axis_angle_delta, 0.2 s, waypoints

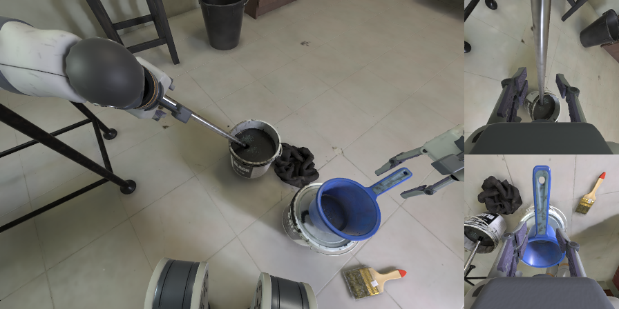R 436 -345 350, -9 14 -99, -82 -57 0, 54. L 522 216 431, 59 22 -78, 78 -41 48, 54. Camera 243 10 745, 45 7 -89, 15 -99 0

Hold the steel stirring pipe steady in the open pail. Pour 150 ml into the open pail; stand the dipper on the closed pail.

right position: 0.3 -0.4 2.8; rotation: -0.06 0.99 0.16 0.3
left position: -1.7 -0.7 2.3; rotation: 0.65 0.76 0.00 0.7
